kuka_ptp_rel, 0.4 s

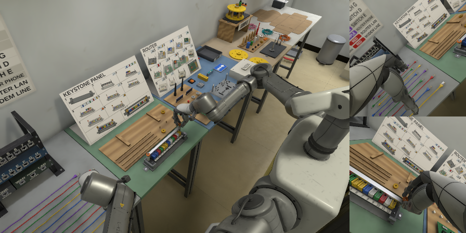R joints 62 54 -80 124 30 -77 93, 609 -134 98, 3 2 -100, 100 1 3, 8, tips 16 35 134, 26 61 135, 7 58 135, -11 46 61. L joints 49 97 -62 129 59 -44 51, 562 397 191, -1 0 -100, -98 20 0, 104, tips 9 10 133, 25 -112 135, 6 -113 135, -11 -113 131. Torso joints 765. Base. Camera 122 562 995, 43 -57 -71, -77 -64 5

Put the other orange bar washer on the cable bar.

R: PTP_REL {A1 -0.26, A2 -0.30, A3 -0.09, A4 -0.27, A5 -0.30, A6 -0.30, A7 0.39}
R: GRIP(0.0)
R: SET_thumb({thumb_x 0.0, thumb_y 0.1, thumb_z -1.2})
